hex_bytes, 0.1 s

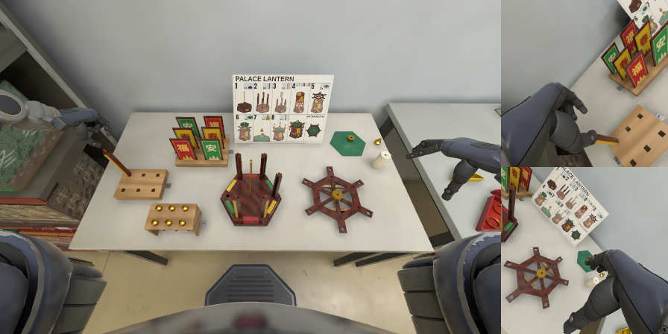R 431 412 243, -1 100 0, -26 -1 97, 96, tips 15 -12 123, 21 106 124, 4 106 125, -13 107 122, -28 104 102. L -471 482 417, -1 100 0, -27 0 -96, 20, tips 15 -23 124, 15 -71 125, 6 -43 74, -10 -40 66, -22 -39 59. Base. Head 0 57. Camera 749, 0 84 54, 100 0 0

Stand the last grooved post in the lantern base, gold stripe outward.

80080080080080080000080080080080080080080080080080080080080080080075981F8807F07FC718CD8800800800800800800800800800800800800800800800800800800800800
